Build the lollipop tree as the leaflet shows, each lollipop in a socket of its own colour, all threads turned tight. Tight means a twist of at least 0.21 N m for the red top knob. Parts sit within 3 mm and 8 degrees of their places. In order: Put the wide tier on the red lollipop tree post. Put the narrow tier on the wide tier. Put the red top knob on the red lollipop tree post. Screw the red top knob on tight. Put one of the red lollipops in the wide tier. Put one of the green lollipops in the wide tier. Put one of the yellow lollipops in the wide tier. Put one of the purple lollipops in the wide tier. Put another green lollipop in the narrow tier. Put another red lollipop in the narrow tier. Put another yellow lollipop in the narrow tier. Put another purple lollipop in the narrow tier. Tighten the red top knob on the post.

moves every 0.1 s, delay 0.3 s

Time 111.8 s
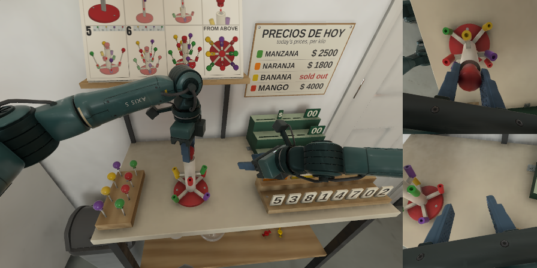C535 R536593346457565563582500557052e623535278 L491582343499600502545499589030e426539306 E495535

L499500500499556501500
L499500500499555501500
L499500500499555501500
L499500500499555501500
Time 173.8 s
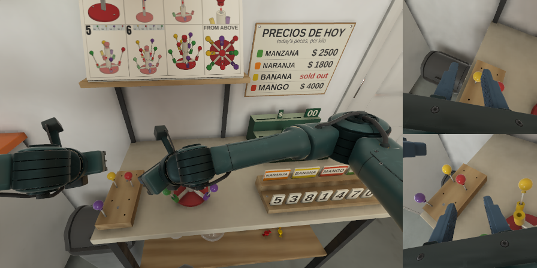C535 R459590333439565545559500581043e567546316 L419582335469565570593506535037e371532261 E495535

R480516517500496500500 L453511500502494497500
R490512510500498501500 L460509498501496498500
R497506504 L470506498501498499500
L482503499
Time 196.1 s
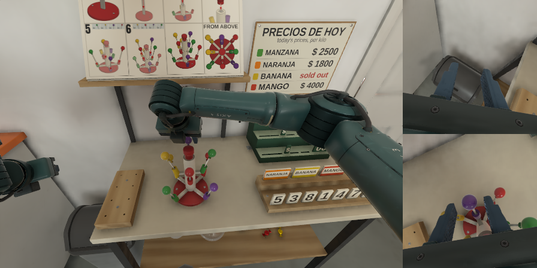C535 R490578356513588546598495483051e556535316 L389589335465564568589500546037e365540238 E495535

R504476477486509505500e506472494
R507490484486509506500e510484496
R507506491486509507500e513498499
R504521498486509507500
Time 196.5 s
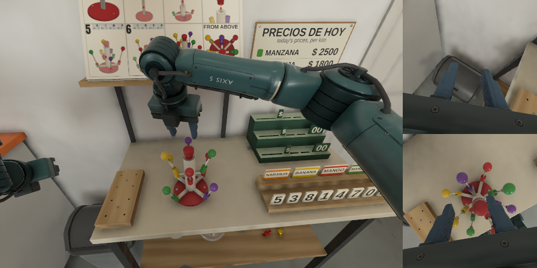C535 R489566346511596527596497472051e555525315 L389590335465564568589500546037e365540238 E495535

R500527501489508506500
R499526502493505504500
R499520501
R500511500
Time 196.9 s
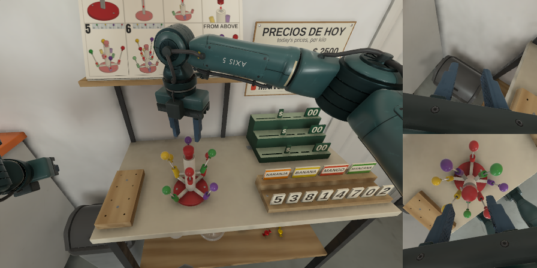C535 R492569342503600504591499458051e560526315 L389589335465564568589500546037e365540238 E495535

R500503500500500500500
hold
hold
R500508501500502500496
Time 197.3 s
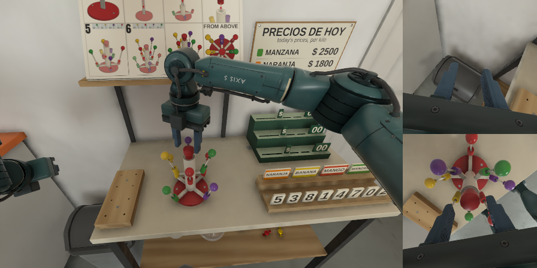C535 R491576342500600500589500455051e561529316 L389589335465564568589500546037e365540238 E495535

R500517501500504500500
R501519501500504500500
R501514501500503500500
R500508500
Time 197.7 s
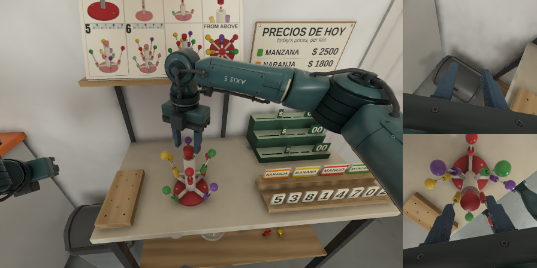C535 R491578342500600500588500453047e561531316 L389589335465564568589500546037e365540238 E495535

hold
hold
R500499500500500500474
hold
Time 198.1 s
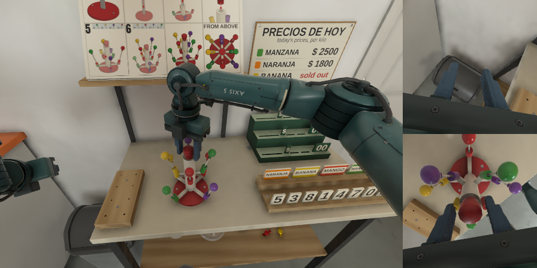C535 R492583343500600500587500450047e561533316 L389589335465564568589500546037e365540238 E495535

hold
hold
hold
hold
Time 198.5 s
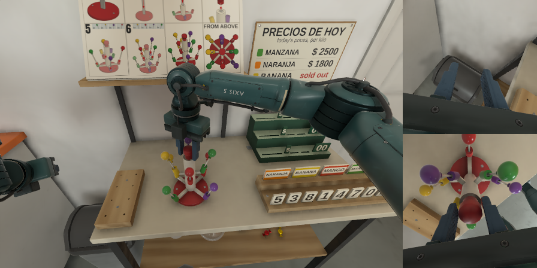C535 R492583342500600499587499450031e561532316 L389589335465564568589500546037e365540238 E495535

R499500501500501500500
R499500501500505500500
R499500501500510500500
R499500501500512500500
R499500501500512500500
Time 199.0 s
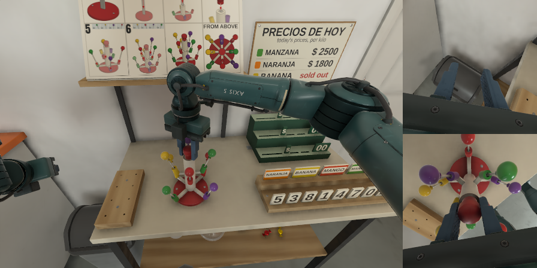C535 R492583342500600499586499449030e561532316 L389589335465564568589500546037e365540238 E495535

R499500501500508500500
hold
hold
R499500501500512500500
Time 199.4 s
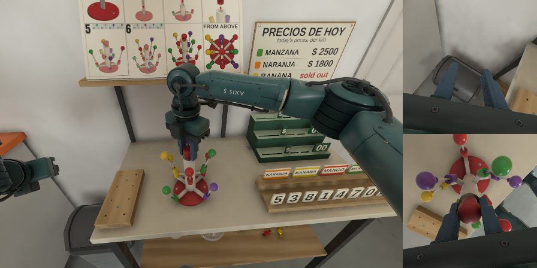C535 R492583342500600500578499437030e561532316 L389589335465564568589500546037e365540238 E495535

R499500501500520500500
R499500501500516500500
hold
hold
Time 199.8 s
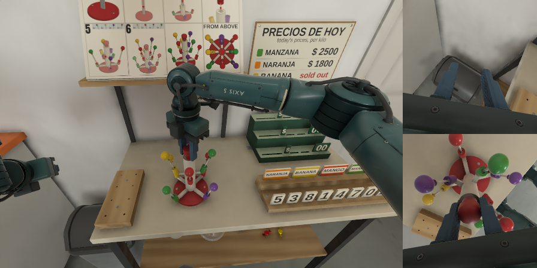C535 R492583343500600500568500427030e561532316 L389589335465564568589500546037e365540238 E495535

R499500500500502500516
hold
hold
hold
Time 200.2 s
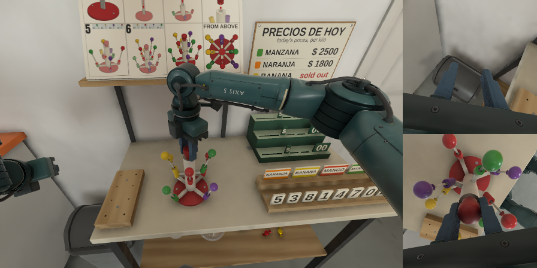C535 R492583343500600500565500424030e561532316 L389589335465564568589500546037e365540238 E495535

R501498500
R502487501
R504473503501500500514
R514463507503499497500
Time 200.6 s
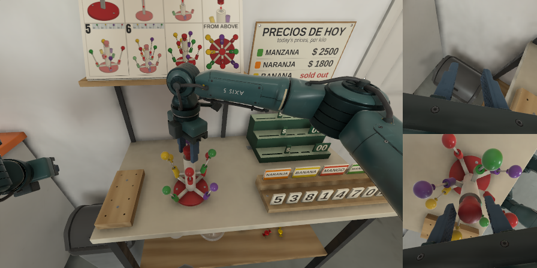C535 R491583342500600500564500423046e561532316 L389589335465564568589500546037e365540238 E495535

R527462511505497494500
R541473509508495491500
R552487506511494488500
R557501502513494487500
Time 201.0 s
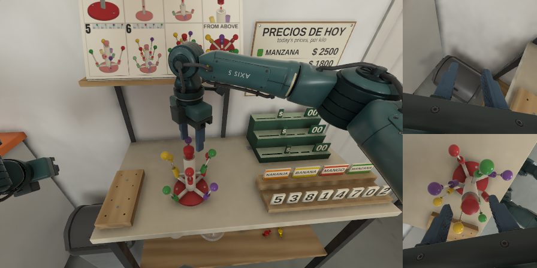C535 R496571345503600503564500424060e562527315 L389589335465564568589500546037e365540238 E495535

R556510499513494487500
R555515497512495488500
R554516497512495488500
R554516499513495489500
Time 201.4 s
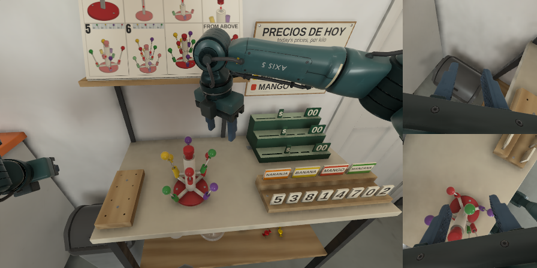C535 R518567346519596520571501430060e576521311 L389589335465564568589500545037e365540238 E495535

R554516501513494489500e541505478
R555514504513494489500e540506475
R555510506513495490500e539509472
R553507507512495491500e536511470
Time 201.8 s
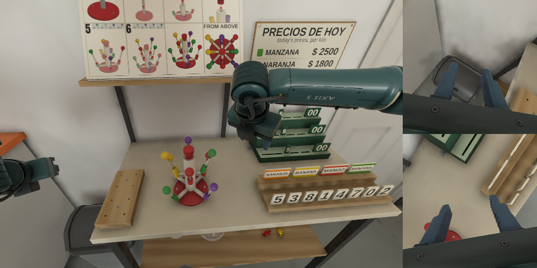C535 R545575345533585542578501437060e598523302 L389589335465564568589500545037e365540238 E495535

R549505507512495491500e533512469
R539503506510497493500
R528501504507498495500
R514500502
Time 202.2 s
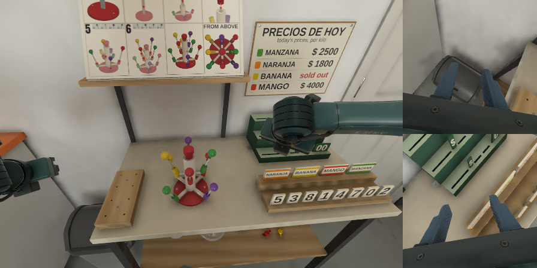C535 R565578348540572557582500443060e611526292 L389589335465564568589500545037e365540238 E495535

R505500500
R500500500500500500500
hold
hold
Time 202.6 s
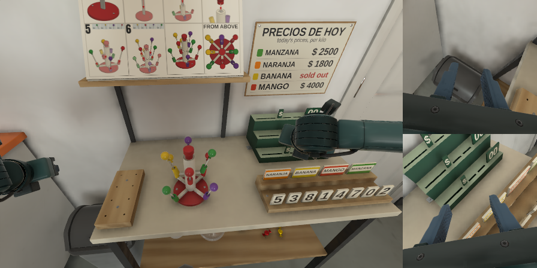C535 R575579349542564564584500446060e619530283 L389589335465564568589500546037e365540238 E495535

hold
hold
hold
hold
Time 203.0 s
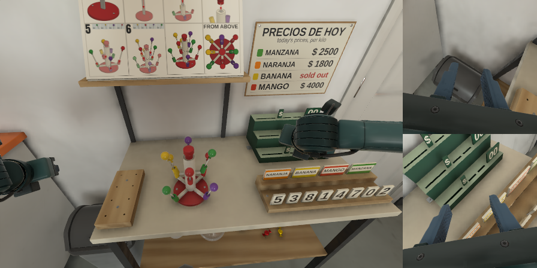C535 R575579349542564564584500446060e619530283 L389589335465564568589500546037e365540238 E495535

hold
hold
hold
